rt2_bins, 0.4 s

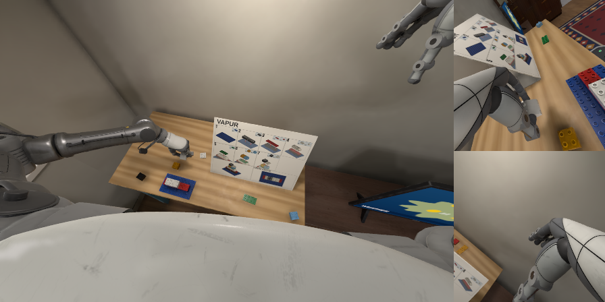R 510 -320 574, -1 -1 -100, 100 0 -1, 104, tips 9 -10 133, 25 112 135, 7 113 135, -11 113 131. L 470 254 85, 0 0 -100, -1 100 0, 13, tips 16 -31 122, 18 -72 123, 7 -49 68, -11 -46 60. Base. Head 6 60. Camera 151 6 765, 48 5 -88, 10 -100 0

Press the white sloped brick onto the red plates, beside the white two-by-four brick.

0 128 128 128 128 128 128 0 128 128 128 128 128 128 128 128 128 128 128 128 108 127 129 128 129 187 255 128 129 128 128 128 128 128 128 128 128 128 128 128 128 128 128 128
